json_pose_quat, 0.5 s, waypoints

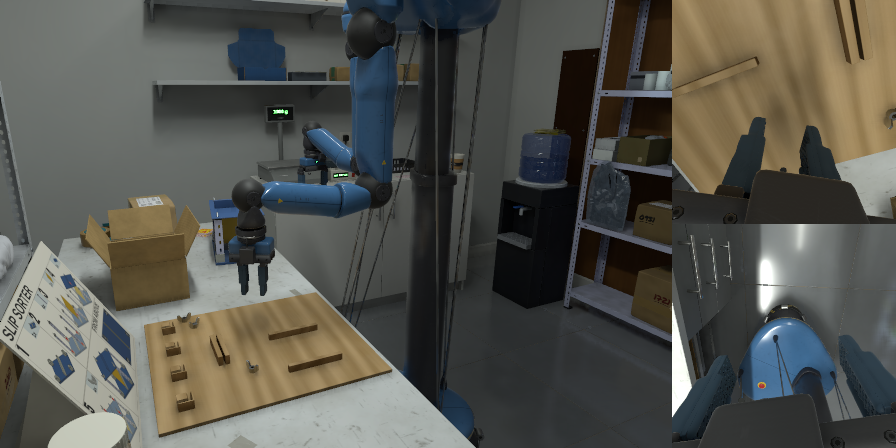R 260 -442 187, 0 0 -100, -78 -62 0, 94. L 352 355 117, 0 0 -100, 100 -9 0, 33. Base. Camera 146 1368 573, 1 -96 -28, -100 -1 0
{"right": {"position": [0.260, -0.442, 0.187], "rotation": [0.001, 0.901, -0.435, 0.000], "gripper": 0.094}, "left": {"position": [0.352, 0.355, 0.117], "rotation": [0.001, 0.740, 0.673, -0.002], "gripper": 0.033}, "base": [0.000, 0.000, 0.000]}

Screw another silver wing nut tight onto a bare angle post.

{"left": {"position": [0.338, 0.458, 0.095], "rotation": [0.000, 0.493, 0.870, 0.002]}}
